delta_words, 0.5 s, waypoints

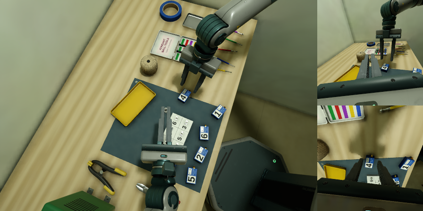R 93 669 290, -14 97 -22, 83 -1 -56, 50. L -5 562 155, 4 19 98, 100 0 -5, 8. Camera 732, -5 95 30, 100 5 0

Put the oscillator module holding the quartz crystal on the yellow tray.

R right 1 down 45 away 2 tipaway 1 open 1 L close 8
